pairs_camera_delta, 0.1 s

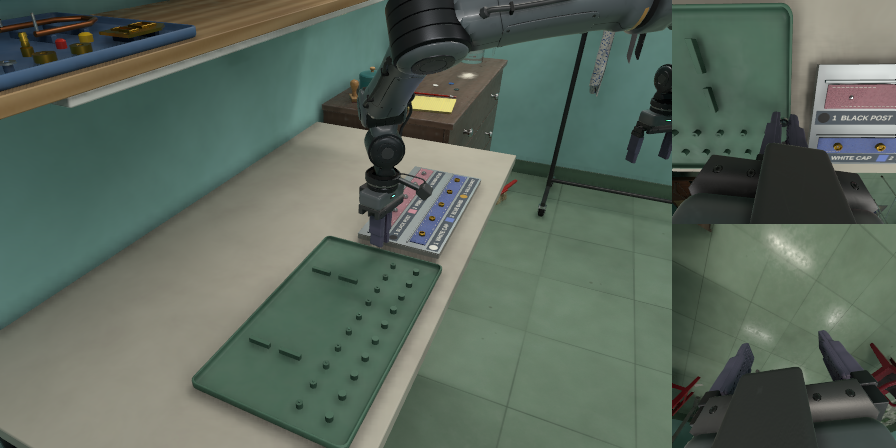R 844 -185 1354, 1 85 52, 97 -12 19, 94. L 93 29 1060, 0 85 52, 61 -41 68, 12. Base. Camera 627, -1 -85 -52

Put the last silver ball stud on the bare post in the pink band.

R: position x=+0 y=+0 z=+1 | L: position x=+7 y=-24 z=+40 rotation rx=-0.1 ry=-5.6 rz=-3.5 grip=-4
